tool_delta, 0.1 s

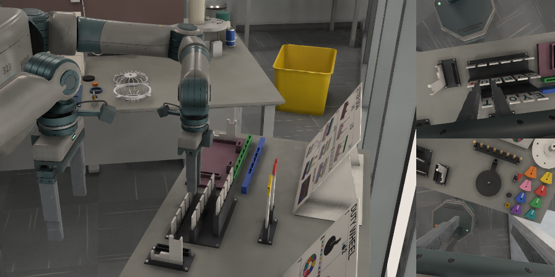R -245 588 840, 0 100 0, -9 0 -100, 128. L -24 777 1235, 0 100 0, 25 0 97, 26. Base. Camera 921, 1 46 89, 100 -2 0

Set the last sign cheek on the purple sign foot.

R500500500 L499422502501500500500 B500500500
